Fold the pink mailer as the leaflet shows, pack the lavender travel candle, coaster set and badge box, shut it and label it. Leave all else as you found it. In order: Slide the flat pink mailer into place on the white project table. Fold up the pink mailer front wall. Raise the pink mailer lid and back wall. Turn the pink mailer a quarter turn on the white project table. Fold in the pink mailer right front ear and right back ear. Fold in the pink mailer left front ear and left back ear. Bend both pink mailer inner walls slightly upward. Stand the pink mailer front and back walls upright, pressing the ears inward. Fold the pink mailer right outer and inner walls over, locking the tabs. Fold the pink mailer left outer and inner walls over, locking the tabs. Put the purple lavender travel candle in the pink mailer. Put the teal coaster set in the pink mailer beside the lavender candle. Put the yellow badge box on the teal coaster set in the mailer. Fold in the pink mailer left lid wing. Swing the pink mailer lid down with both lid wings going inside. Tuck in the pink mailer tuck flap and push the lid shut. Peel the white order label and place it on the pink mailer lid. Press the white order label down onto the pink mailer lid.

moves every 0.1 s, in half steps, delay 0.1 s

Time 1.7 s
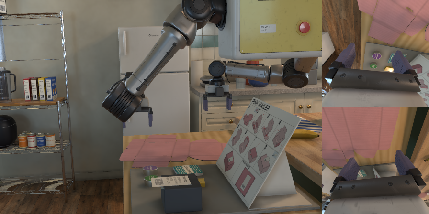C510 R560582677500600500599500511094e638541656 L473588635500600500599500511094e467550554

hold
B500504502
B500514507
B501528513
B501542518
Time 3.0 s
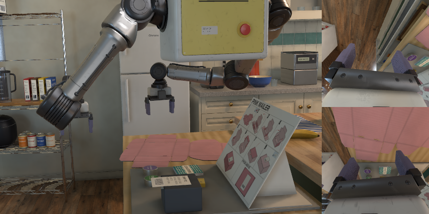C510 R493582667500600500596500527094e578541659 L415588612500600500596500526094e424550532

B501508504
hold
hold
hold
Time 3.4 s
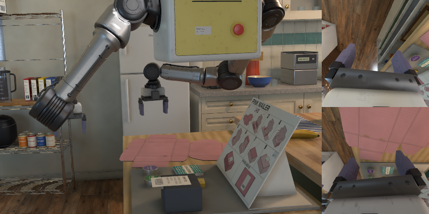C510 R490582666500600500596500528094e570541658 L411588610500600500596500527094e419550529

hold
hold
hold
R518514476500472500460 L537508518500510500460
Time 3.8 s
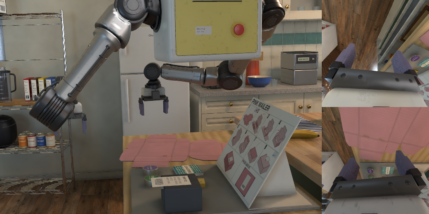C510 R489582666500600500596500528094e571541659 L411588610500600500596500527094e419550529

R539526452500446500460 L574518535500520500460
R551532443500436500460 L594522542500524500460
R548532444500434500500 L591520540500524500500
R544532443500434500460 L585518540500524500460
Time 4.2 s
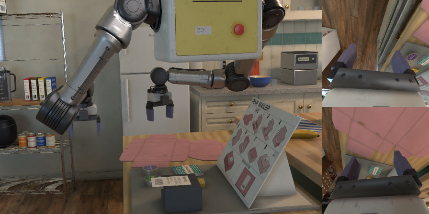C510 R497587656500600500579500562082e578543658 L427592617500600500599500514084e421554535

R546532444498436499460 L588520540501524498460
R547532445498436499460e536496505 L589522541501524498460
R546536444500436500460e532496504 L585526540500524500460
R539552449500440500460 L579540535500520500460
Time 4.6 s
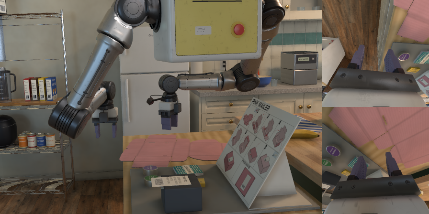C510 R507594644500600500540500592046e587543659 L445596626500600500600500496048e427560545

R531568453498448499460 L568556527501516498460
R516584469498466499500 L546576515500510500465
R500592487500484500500 L528590506500506500500
R491596498 L514594501
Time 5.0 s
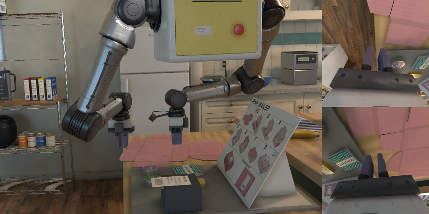C510 R512610636500600500508500600010e590546656 L458610631499600500599501485012e435565552

R490590500 L511588499
R493554500 L507556498
R497518500
R498500503
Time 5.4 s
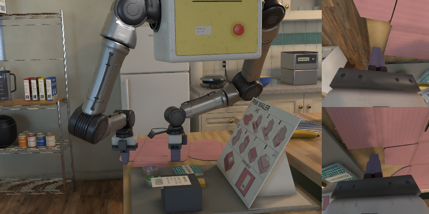C510 R511625636500600500508500600000e587552650 L460625630500600500599500484000e440567552

hold
hold
L500500500
R499504502 L502506501
R494514501e490500500 L506516499
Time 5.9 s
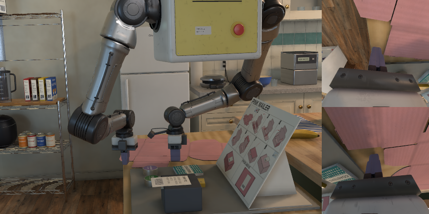C510 R511625636500600500508500600000e586552650 L460625630500600500599500485000e440567552

R493520500 L508520499
R494518501 L507518498
R498512499 L503510500
hold
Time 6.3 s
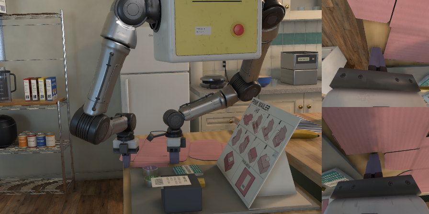C510 R509628636500600500508500600000e584552650 L461629630500600500599500484000e441568553

hold
R498500499 L510502497
R498498496 L518500496
R497498498 L518500496
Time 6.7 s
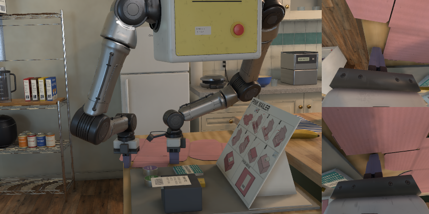C510 R509628636500600500508500600000e584552650 L462628630500600500599500484000e442568552

R494498501500498500500 L508500499500498500500
R481498508500496500500 L492498501500494500500
R468498516500492500500 L473500502501492498500
R448498525499486502500 L454500505501488498500
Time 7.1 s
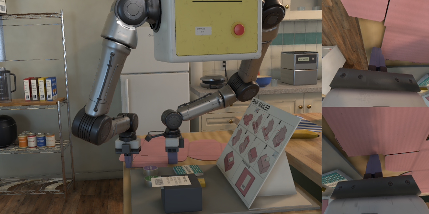C510 R507628637500600500506500600000e582552650 L463628630500600500599500487000e443568552

R432500533499482502500 L440500506500484500500
R423498537502482501500 L434500510500482500500
R426498537502482501500 L437500510500482500500
R441498530500486500500 L451500508500486500500
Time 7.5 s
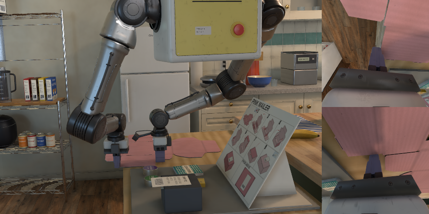C510 R493628644500600500493500600000e570550650 L450628632500600500600500499000e439567552

R459498521500490500500 L467500507500490500500
R479500511 L484500505500494500500
R492500504
hold
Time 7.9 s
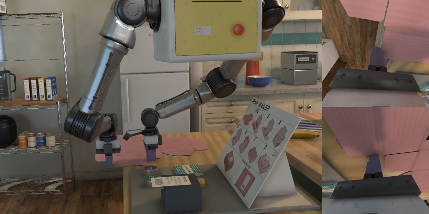C510 R485628648500600500487500599000e560548648 L443629633500600500600500506000e437566553

hold
R506496499 L496494499
R510490500 L486488502502500497540
R506476502502500501500 L465478516507498488540
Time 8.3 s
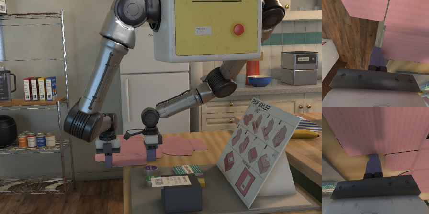C510 R486627648500600500487500599000e560547649 L443628633500600500600500506000e436565553

R495464506503500502500 L448470531511496476540
R480468520510500510500e503482520 L440468545516494469540
R470480532518500516500 L444472553518492466540
R469490537521500519500 L458484564518492466538
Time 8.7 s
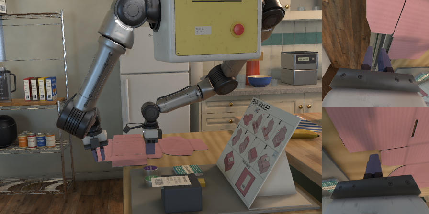C510 R483621651495600506487494599000e562545652 L432622640518598510598481509022e431563554

R465494539523500520500 L468494574518494466500e504500561
R464496540524500518500 L479502583517494468500
R465498539524500518500 L487506586516494469500
R470508532519500517500 L488508584518492471500
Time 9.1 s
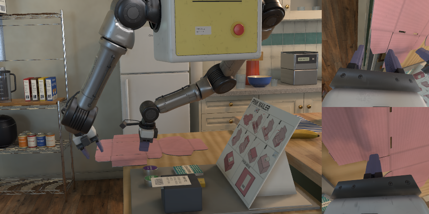C510 R476620659481596522489475596000e560544652 L426621656541588523589456509056e430562567

R478516526515500514500 L489508577516492472500
R487514513 L495504546511496483500
R496506502503498502500 L498500516
hold
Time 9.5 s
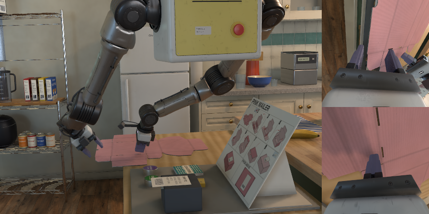C510 R472622664474592531491466594000e558545650 L424622670554577533580441507056e432559584

R503500500500500500500
hold
hold
hold
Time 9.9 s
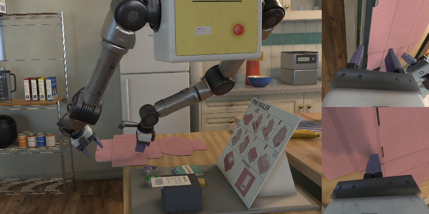C510 R472622664473591531491466594000e558545650 L424622670554578533580441507056e432559584

R500500500
hold
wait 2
R500512500 L515522507498500499500
R501522498 L529542515
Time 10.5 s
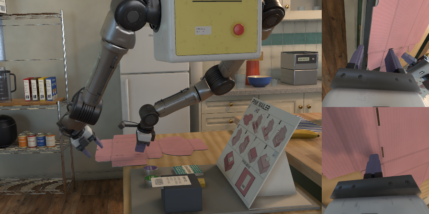C510 R472622664473591531491466594000e558545650 L424622669554578533581441508056e432559584

R504522498 L534542518
R503514500 L525528514499500502470
L514500508
L510476503
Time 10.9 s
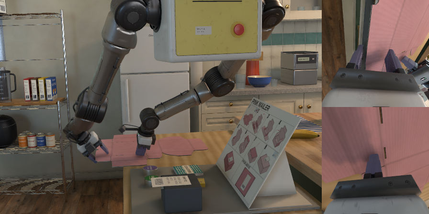C510 R472626664474591531491466594000e558546648 L430630672554578532580441508056e437559591

R498502499 L510466500
L513464500
L516464502
L519466502500500497460
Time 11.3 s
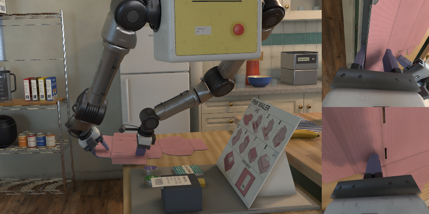C510 R473626664474592531491466594000e558546648 L431623673553578532581442508040e436560586

L514478501
hold
hold
R498504499
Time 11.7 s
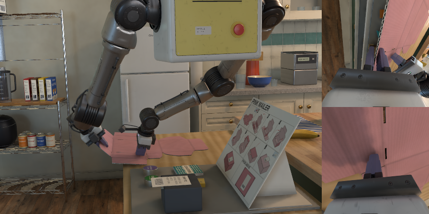C510 R472626664474591531491466594000e557546648 L435619673555577532580440508007e436561584

hold
R502498497502500501500
R513468483508500499500
R528436464516500495500e538488529 L493500500501498506500
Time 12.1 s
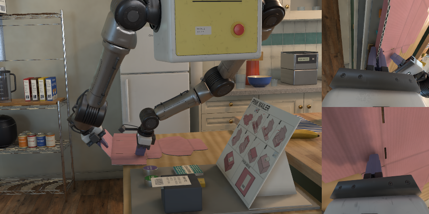C510 R472626664473591531491465593000e558547648 L435619673555577532579440508003e436561584

R547434453526498492500 L499500502500500510500
R562450446535498491500 L503498502499500514500
R571460441539498492500 L506496502499500517500
R574464441542498492500 L506498502499500517500
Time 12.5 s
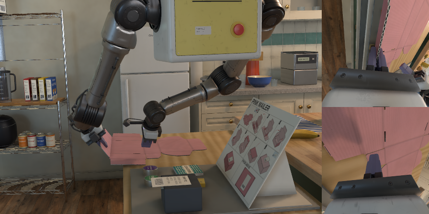C510 R481613655477585547488450585000e566546653 L434618673551580532583444508003e436561584

R580468455550498488500e518508496 L506506502499500517500
R587472476557498486500e513504500 L506512502499500514500
R589480508562496485500 L508518503499500514500
R590488534565496484540e531508499 L512522504500500513500
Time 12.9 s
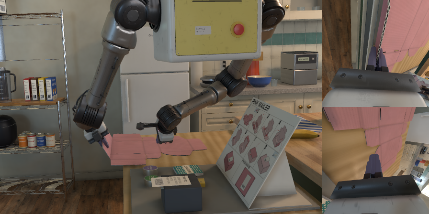C510 R498606645482565574481424562000e571548652 L435619674542585531588454509003e437562582

R587492547568496484540e550520488 L514524505499500512500
R581494542562498485540e559526480 L512526501499500512500
R553498523539500489540e539518485 L510520500
R520498507515500497540
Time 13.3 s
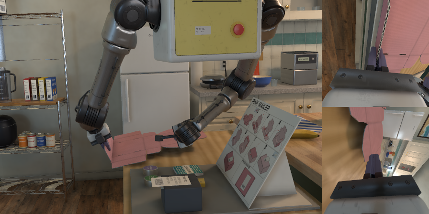C510 R517604653485526595470407521003e581551650 L437623675535589530592461509003e439563583

R500498500503500500534
hold
hold
hold
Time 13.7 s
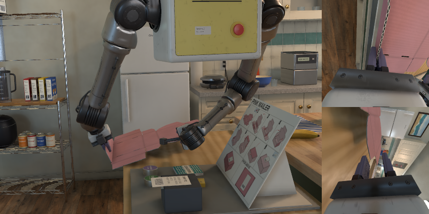C510 R519604654485520597468406514039e583552650 L437624675534589530592462509003e439563583

hold
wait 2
R503502500
R504502498
hold
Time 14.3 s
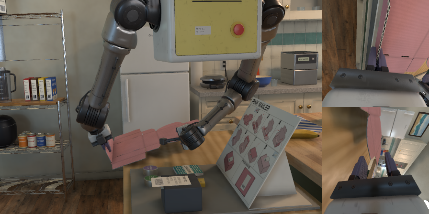C510 R519604654485520597468406515046e583552650 L437624675534589530592462509003e439563583

hold
hold
R507522530495490509500e538504497
R508540562492482517500e566508493
R505534575496488512500
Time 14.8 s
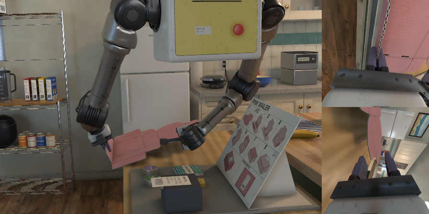C510 R519606656482521596471406515046e586552649 L437623675534589530592462509003e439563583

R489516570499496504460
R481506561499498502460
R487504546500498500460
R496504525500500500460
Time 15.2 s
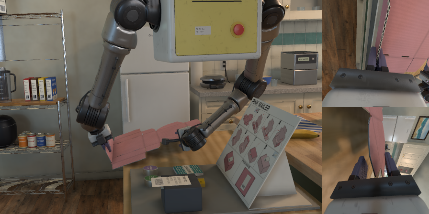C510 R518610671475521595475404515045e590551651 L438624675534589530592462509003e439563583

R500502507498500499464
hold
R503500500500500500500
hold
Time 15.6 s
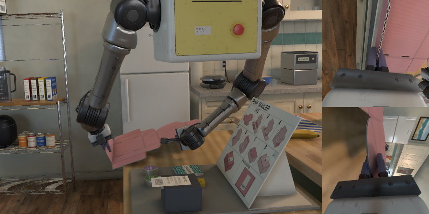C510 R517611674475522594474405516009e590551651 L438624675534589530592462509003e439563583

hold
hold
hold
R499470494502500471500 L512502497502500494500
R499444492508500448500e487470533 L522496494501500488500
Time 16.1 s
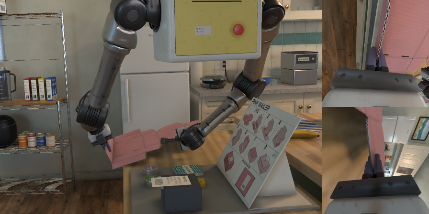C510 R517610674476522595473405515003e590551651 L438623675534589530592462509003e439563583

R500454493516494447500 L531486496501498496500
R500476497527486452500e488490509 L537474501499500504500
R490472497531480450500e503500500 L548456504500500507500
R477456497531476443500e513500500 L558438507500500507500
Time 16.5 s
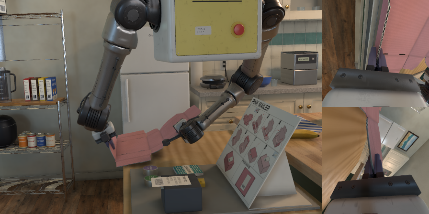C510 R518602673479517596437422500003e588546656 L443619674533590530593463509003e440564581

R461448498528472438500e503488512 L569426508497500513500
R454450497523470437500e484468531 L574424509497500523500
R444458497521468440500e468456538 L578426510498500529500
R441468495517468442500e459452537 L578430510497500530500
